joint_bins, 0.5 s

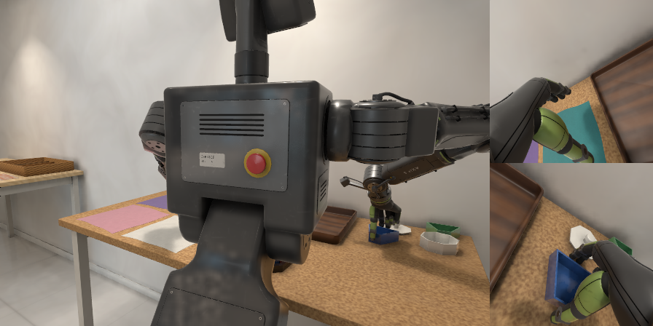R joints 94 47 -125 107 -140 61 -76, 512 -254 28, 0 0 -100, 94 -34 0, 90, tips 15 -6 124, 24 100 125, 6 99 125, -10 40 66, -22 39 59. L joints 55 31 -33 106 37 -102 37, 546 196 210, 0 0 -100, -100 0 0, 96, tips 15 12 123, 21 -106 124, 4 -106 125, -13 -107 122, -28 -104 102. Torso joints 412. Base. Camera -499 -218 386, 91 40 -14, 40 -91 1

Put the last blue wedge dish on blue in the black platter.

128 128 128 128 128 128 128 146 128 142 128 127 117 128 128 117 127 128 128 127 128 128 127 128 128 128 128 128 128 128 255 128 128 128 128 128 128 128 128 128 128 128 128 128 128 128 128 128 128 128
